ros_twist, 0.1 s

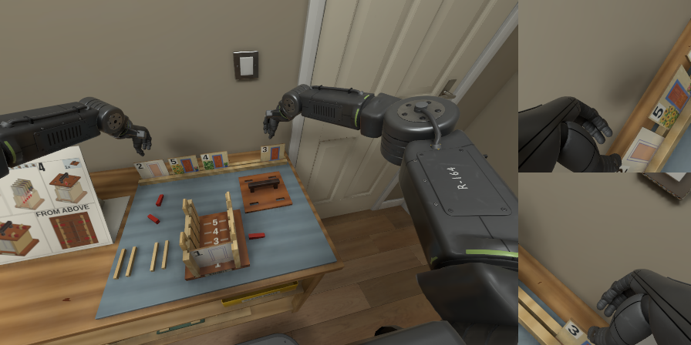R 725 -180 174, 4 16 -99, 99 13 6, 22, tips 13 22 104, 18 56 105, 3 56 105, -11 57 102, -23 59 92. L 718 257 171, 3 15 -99, -98 22 1, 22, tips 13 -22 104, 18 -57 105, 3 -57 105, -11 -57 102, -23 -59 92. Base. Head -12 44. Camera 136 -18 564, 70 -15 -70, -21 -98 0

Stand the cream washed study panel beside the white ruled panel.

right_twist: {linear: {x: 0.006, y: -0.003, z: -0.079}, angular: {x: 0.00, y: 0.00, z: 0.00}}
right_gripper: {position: 0.022}
right_thumb: {thumb_x: 0.000, thumb_y: 0.000, thumb_z: 0.000}
right_index: {index_x: 0.000, index_y: 0.000, index_z: 0.000}
right_middle: {middle_x: 0.000, middle_y: 0.000, middle_z: 0.000}
right_ring: {ring_x: 0.000, ring_y: 0.000, ring_z: 0.000}
right_little: {little_x: 0.000, little_y: 0.000, little_z: 0.000}
left_twist: {linear: {x: 0.001, y: 0.008, z: -0.078}, angular: {x: 0.00, y: 0.00, z: 0.00}}
left_gripper: {position: 0.022}
left_thumb: {thumb_x: 0.000, thumb_y: 0.000, thumb_z: 0.000}
left_index: {index_x: 0.000, index_y: 0.000, index_z: 0.000}
left_middle: {middle_x: 0.000, middle_y: 0.000, middle_z: 0.000}
left_ring: {ring_x: 0.000, ring_y: 0.000, ring_z: 0.000}
left_little: {little_x: 0.000, little_y: 0.000, little_z: 0.000}
cmd_vel: {linear: {x: 0.000, y: 0.000}, angular: {z: 0.00}}
head: {pan: 0.00, tilt: 0.00}
